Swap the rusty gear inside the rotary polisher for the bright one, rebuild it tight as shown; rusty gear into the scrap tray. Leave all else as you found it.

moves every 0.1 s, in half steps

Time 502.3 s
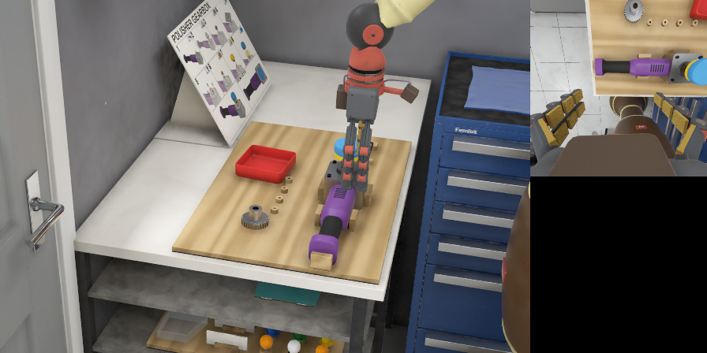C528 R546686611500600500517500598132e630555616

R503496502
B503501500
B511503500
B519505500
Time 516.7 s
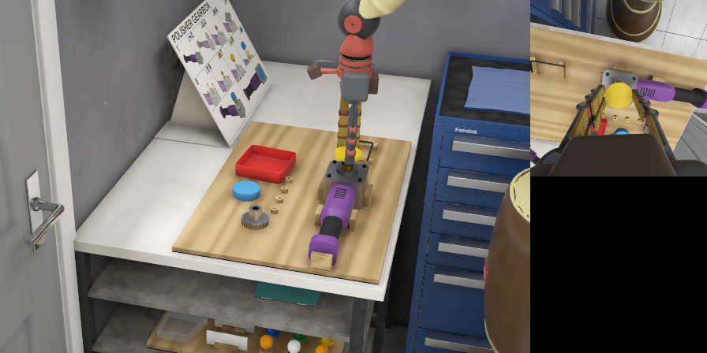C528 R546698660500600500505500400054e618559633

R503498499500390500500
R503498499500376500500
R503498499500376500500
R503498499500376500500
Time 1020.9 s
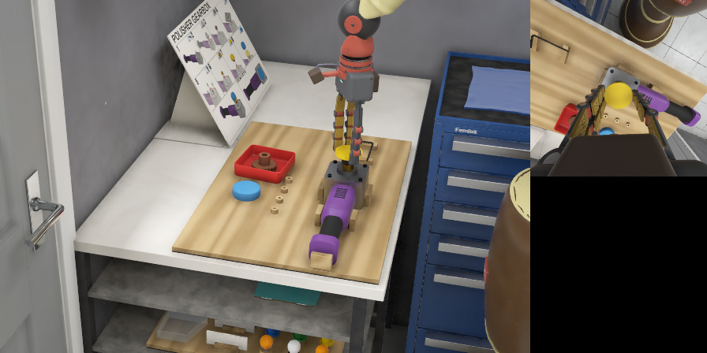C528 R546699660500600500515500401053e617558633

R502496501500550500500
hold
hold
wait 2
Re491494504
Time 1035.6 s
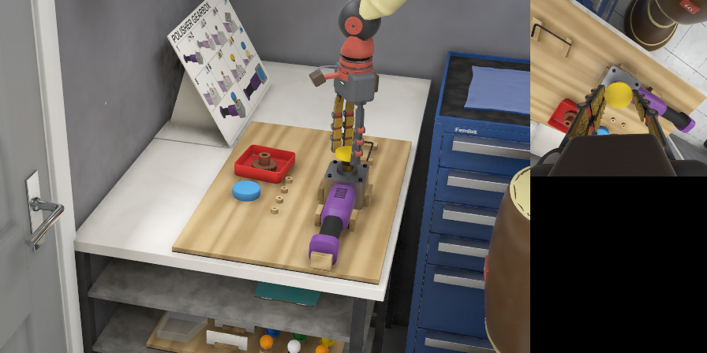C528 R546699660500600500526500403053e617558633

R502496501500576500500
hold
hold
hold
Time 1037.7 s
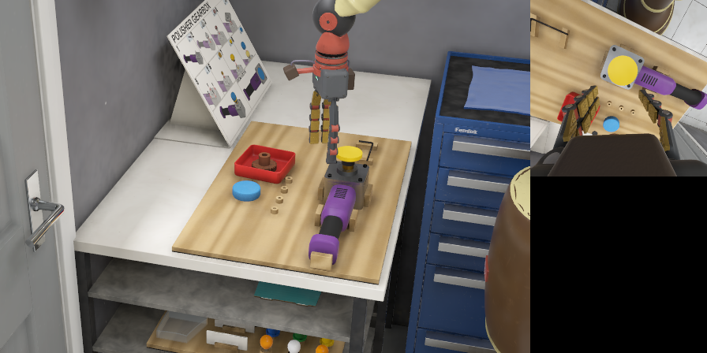C528 R532697660500600500526500403083e610561634

R390510501500426500500
R386520501499422502500
R387528499499424502500
R397538501501430503500
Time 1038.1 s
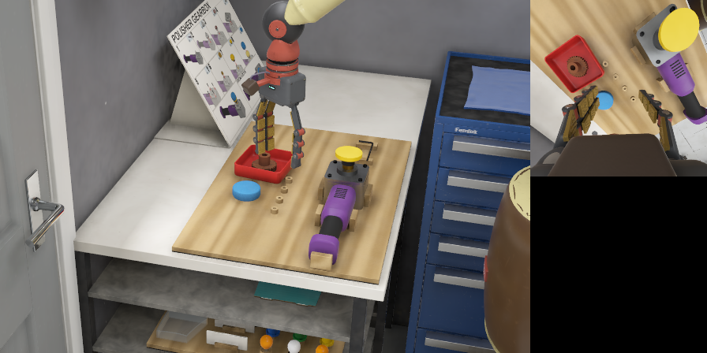C528 R508702660501600500572499430083e593572637

R409544501501438503500
R431548501501450503500
R452544500501466503500
R473534502500480504500
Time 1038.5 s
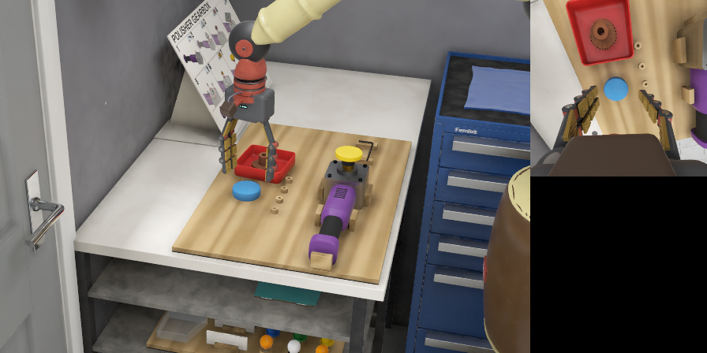C528 R494712660501600500590499456083e580584638

R490520501500490504500
R499510502
hold
hold
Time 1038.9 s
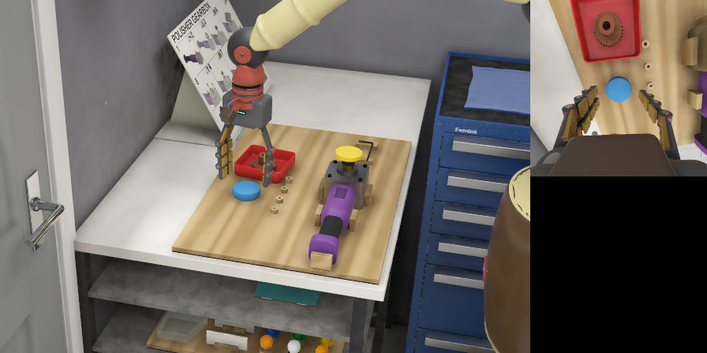C528 R493715660500600500591500459083e578586639

R502496501500500500500
hold
hold
hold
R504514500
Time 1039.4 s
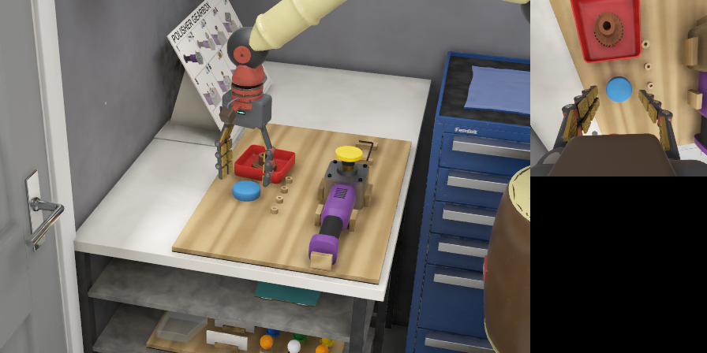C528 R493715660500600500591500459083e578586639

R506530502
R506538502
R502528504
R503516502
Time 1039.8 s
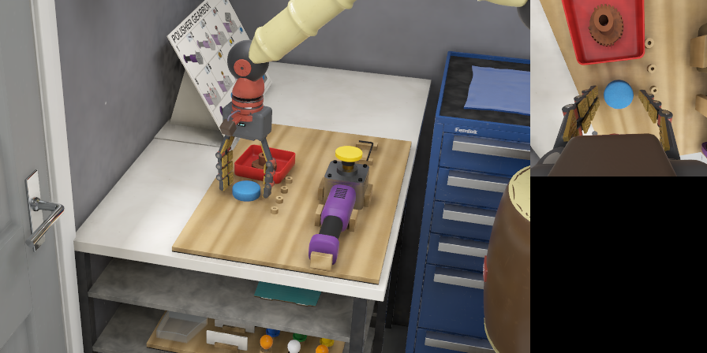C528 R494722661500600500591500459083e576590640

hold
hold
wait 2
R502496501500500500461
hold
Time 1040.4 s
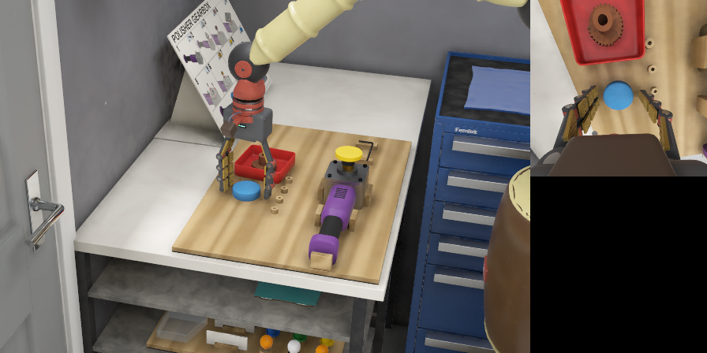C528 R494722661500600500591500459083e575590640

hold
hold
hold
hold
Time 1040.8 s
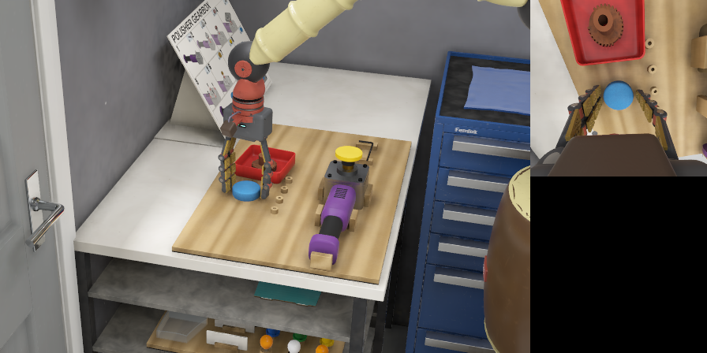C528 R494722661500600500591500459067e575590640

hold
hold
hold
hold
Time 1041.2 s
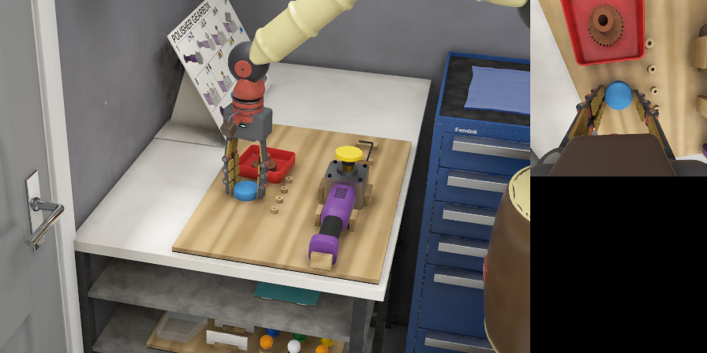C528 R494722661500600500591500459052e575590640

hold
hold
R503498499500500500494
hold
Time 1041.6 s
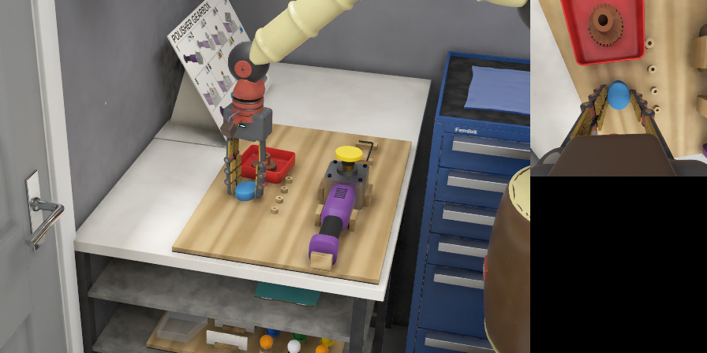C528 R494722661500600500591500459045e575590640

hold
hold
R503498499500500500508
hold
R504492500500500500490
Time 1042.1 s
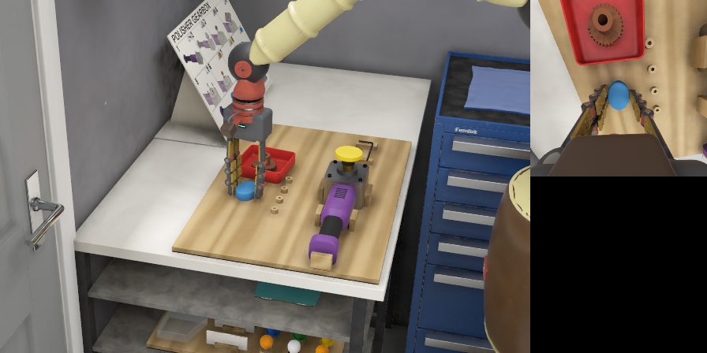C528 R494722661500600500591500459043e575590640

R507486500500500500510
R516472501
R529454499499500502490
R547436501499500502490
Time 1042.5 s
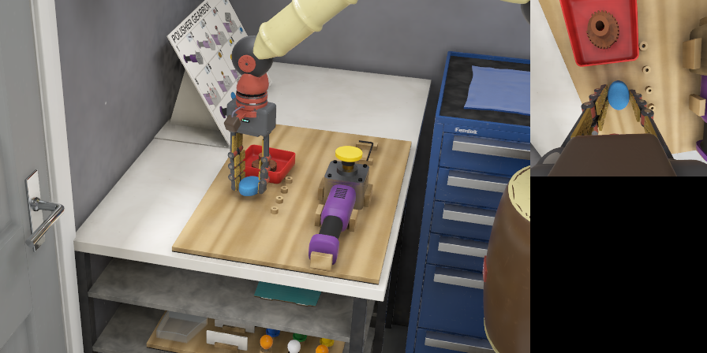C528 R497718661500600500591500459043e579586639

R565424501500500500500
R583420500501500498493
R593420500499500497490
R600424500
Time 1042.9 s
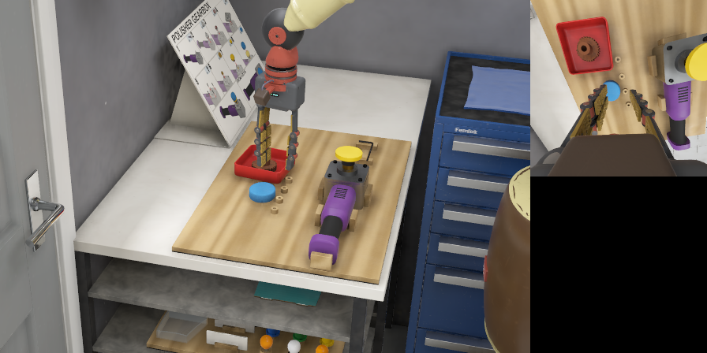C528 R512703661499600501591501459043e594571637

R595436499
R562462499
hold
R500500500499500497500
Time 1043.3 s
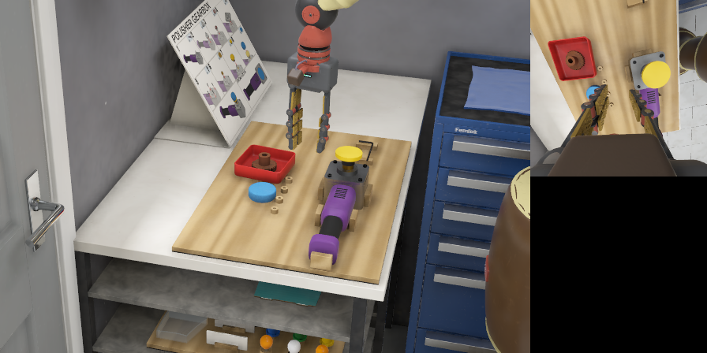C528 R525694660499600500591501459043e605564635

hold
hold
hold
R503496499500494500539
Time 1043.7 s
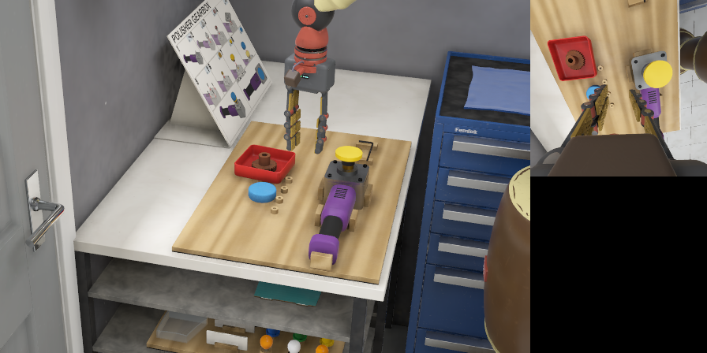C528 R524695660500600500591500459043e605564635

R497498501500484500500
R488500500500464500500
R481500500500446500500
R477504499500426500500
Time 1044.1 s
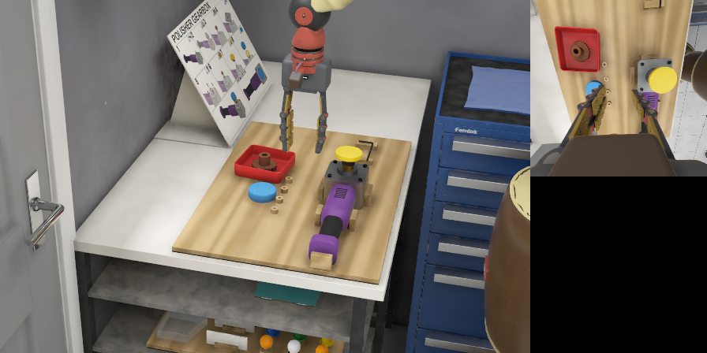C528 R522695660500600500598500481056e603565635

R472508499500410500500
R471512498500400500500
R467514500499396502500
R467518500499394502500
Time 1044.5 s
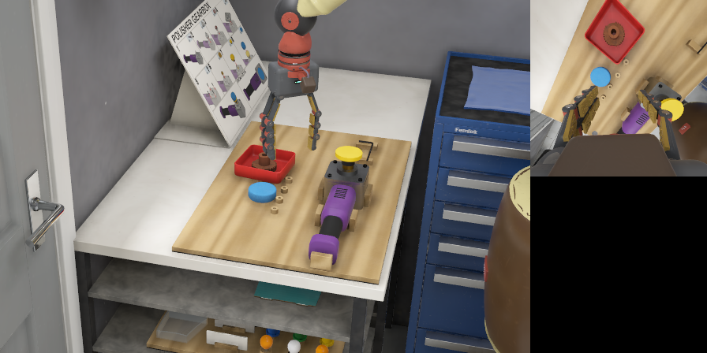C528 R515698660501600500589499546082e597568636

R465522499501394503500
R466526497502394501500
R466528497502394501500
R469534500500400500500
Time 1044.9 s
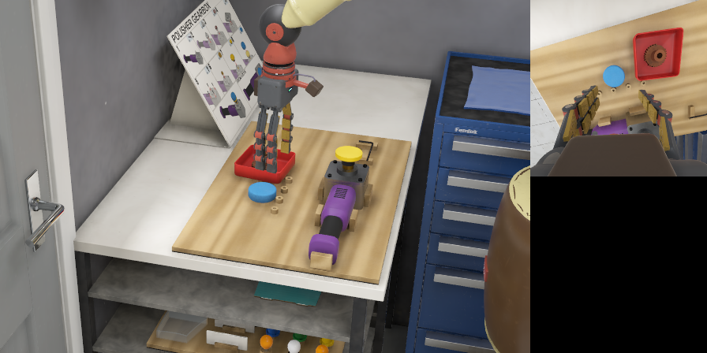C528 R508703660500600501534499594082e591574637

R472540499499410502500
R478542500499428502500
R484536499501446503500
R490526501501466503500
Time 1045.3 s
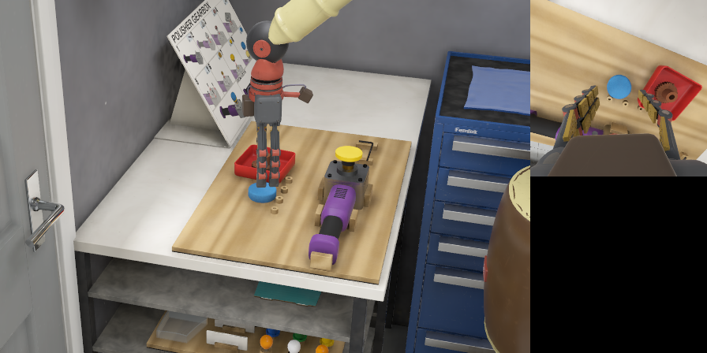C528 R502712660500600500481500598082e584580638

R498516499500482500500
R502506501500494500500
hold
hold
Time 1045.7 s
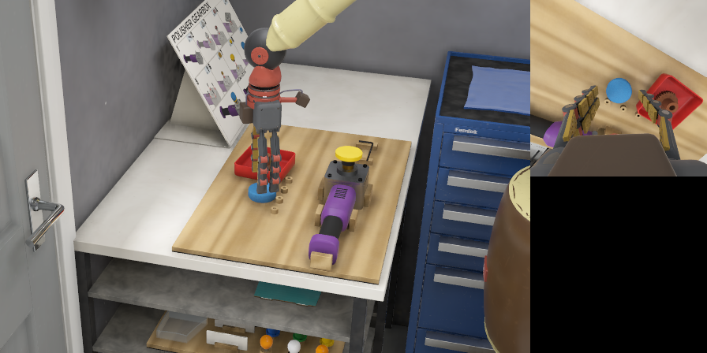C528 R502715659500600500473500596082e583582638

hold
hold
R503514502
R505530503
R505538503
